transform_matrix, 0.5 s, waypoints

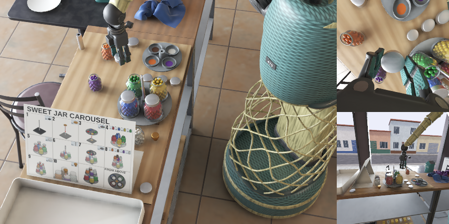R 646 -429 961, 0 0 -100, -5 100 0, 54. Base. Camera 1120 879 2388, -28 -53 -80, -87 50 -3
matrix: -0.999 -0.054 0.000 0.646 -0.054 0.999 -0.002 -0.429 0.000 -0.002 -1.000 0.961; gripper: 0.054
base: 0.000 0.000 0.000

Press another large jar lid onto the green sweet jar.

matrix: -0.999 -0.054 0.003 0.679 -0.054 0.999 0.004 -0.329 -0.004 0.003 -1.000 0.977; gripper: 0.040
